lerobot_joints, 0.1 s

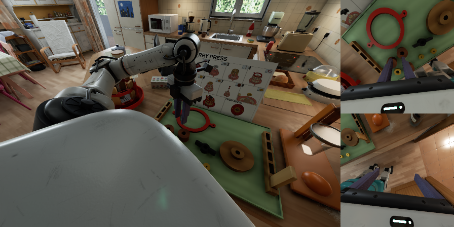R joints -13 130 48 106 137 -102 43, 330 -280 348, 0 0 -100, 0 -100 0, 128. L joints 53 74 -36 129 -86 110 52, 330 332 123, 0 0 -100, 2 -100 0, 32. Torso joints 400. Base. Head 58 44. Camera 114 70 473, 38 61 -70, 85 -53 0
{"right_j1.pos": -12.7, "right_j2.pos": 130.0, "right_j3.pos": 47.9, "right_j4.pos": 106.1, "right_j5.pos": 137.0, "right_j6.pos": -102.4, "right_j7.pos": 43.5, "right_grip.pos": 100, "left_j1.pos": 53.1, "left_j2.pos": 74.4, "left_j3.pos": -36.4, "left_j4.pos": 129.0, "left_j5.pos": -86.2, "left_j6.pos": 109.7, "left_j7.pos": 52.1, "left_grip.pos": 25, "t1.pos": 400.2, "forward.pos": 0.0, "left.pos": 0.0, "turn_left.pos": 0.0, "pan.pos": 57.8, "tilt.pos": 44.0}

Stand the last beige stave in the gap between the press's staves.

{"right_j1.pos": -12.7, "right_j2.pos": 130.0, "right_j3.pos": 47.9, "right_j4.pos": 106.0, "right_j5.pos": 137.1, "right_j6.pos": -102.5, "right_j7.pos": 43.4, "right_grip.pos": 100, "left_j1.pos": 65.9, "left_j2.pos": 63.1, "left_j3.pos": -48.9, "left_j4.pos": 125.8, "left_j5.pos": -87.4, "left_j6.pos": 112.0, "left_j7.pos": 65.2, "left_grip.pos": 25, "t1.pos": 399.1, "forward.pos": 0.0, "left.pos": 0.0, "turn_left.pos": 0.0, "pan.pos": 57.7, "tilt.pos": 44.0}
